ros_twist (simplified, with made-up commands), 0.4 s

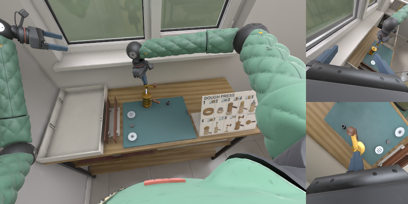R 735 -127 244, -15 -18 -97, -77 64 0, 0. L 867 254 484, 28 -81 -51, -95 -31 -2, 110. Camera 139 -18 850, 58 -15 -80, -25 -97 0

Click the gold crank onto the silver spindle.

right_twist: {linear: {x: -0.002, y: 0.000, z: -0.029}, angular: {x: 0.00, y: 0.00, z: 0.00}}
right_gripper: {position: 0.000}
left_twist: {linear: {x: -0.003, y: 0.000, z: 0.002}, angular: {x: 0.00, y: 0.00, z: 0.00}}
left_gripper: {position: 0.110}
